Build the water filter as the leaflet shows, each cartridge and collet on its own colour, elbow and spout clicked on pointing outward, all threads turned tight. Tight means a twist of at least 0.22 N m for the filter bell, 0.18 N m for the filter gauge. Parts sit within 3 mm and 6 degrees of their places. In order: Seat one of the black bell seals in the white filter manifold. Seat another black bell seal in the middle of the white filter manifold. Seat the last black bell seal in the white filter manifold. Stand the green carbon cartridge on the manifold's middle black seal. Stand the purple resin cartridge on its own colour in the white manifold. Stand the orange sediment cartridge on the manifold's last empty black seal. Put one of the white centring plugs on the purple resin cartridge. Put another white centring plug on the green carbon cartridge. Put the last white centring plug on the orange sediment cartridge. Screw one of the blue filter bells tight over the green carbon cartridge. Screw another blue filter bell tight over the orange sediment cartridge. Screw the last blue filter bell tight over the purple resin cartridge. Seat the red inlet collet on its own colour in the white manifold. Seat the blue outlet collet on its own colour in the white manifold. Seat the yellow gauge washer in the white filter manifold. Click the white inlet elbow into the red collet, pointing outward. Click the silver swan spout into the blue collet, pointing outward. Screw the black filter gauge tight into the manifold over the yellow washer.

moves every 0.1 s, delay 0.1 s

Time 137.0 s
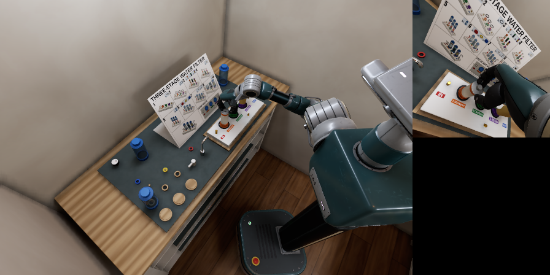C556 R525698425504600500421504561027t514527624i524569625m506568625r490541561l478540555e620679404

R499490499t501499500m501501500r500500502l500500502
R500491499i500498500r500500502
R500494499i500497500
Rm500499500r500500502l501500501
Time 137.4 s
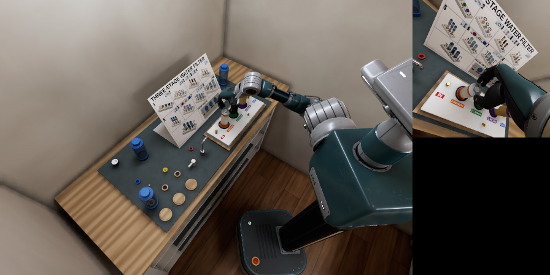C556 R525695425505600500421504561029t515525624i524571625m507569625r490541565l478540558e619678405

Rr500499501
hold
Rl500499501
Rt500499500i500501500
Rt500492502i500510502m500505501r500500504l500499501
Rt500479502i499520502m499517502r499499521l501497511
Rt500469500i498531500m498529502r497522548l500507536
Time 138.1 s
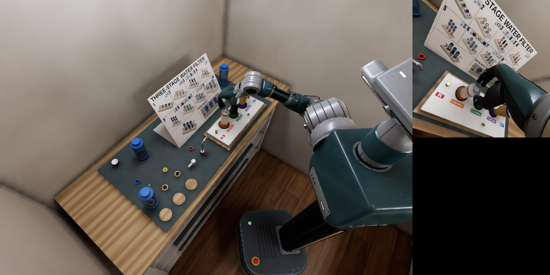C556 R525695425505600500421504561036t515521625i524574627m507570626r490540568l479539560e618678405

Rt500470497i497528497m497532499r497559551l495538548
Rm498523498r498561534l492562533
Rl493556510
Rr501520499l498531495
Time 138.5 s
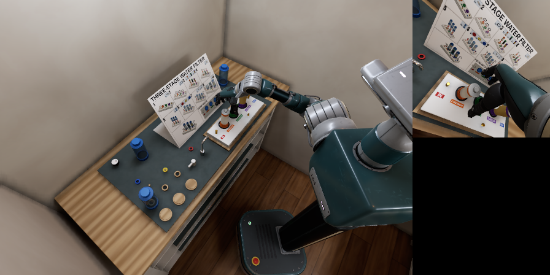C556 R525695425505600500421504561096t515489623i521605625m504604626r487593623l473582609e618678405

Rr500510499l500511496
R499496497500499500500t500509501i500495501m500495500r500496499l501493503
R496490494500498500500t500515501i500490501m500490500r500490499l500495502
R488487485500493500500t500515501i500488501m500488500r500490499l500492504
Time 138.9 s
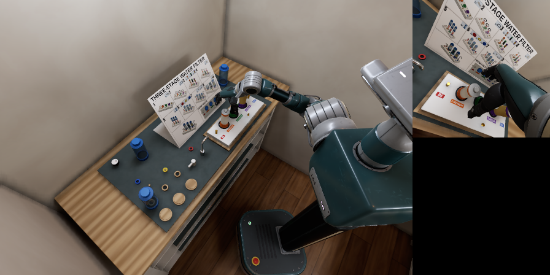C556 R524693424505600500420504560090t515496624i521600625m504602625r488598622l472595607e618677406

R477491472500486501500t500505500i500489500m500488500l500498501
R468497460500480501500t500503500i500496500m500495500r500495500l500498501
R463500454500476500500i500496500m500495500r500495500e474489519
R461500452500475500500t500507500i500499500m500501500e469486521
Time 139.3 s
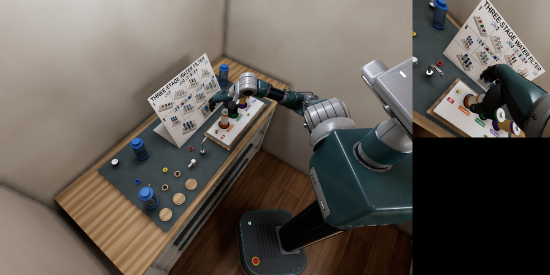C556 R515691413504600501410503543074t515502624i521591625m504592625r488593621l472593608e612676410

R461500452499475501500t500501500m500499500e465485520
R461499451499476501500i500499500m500499500
R462499451499476501500
R462499451499475502500
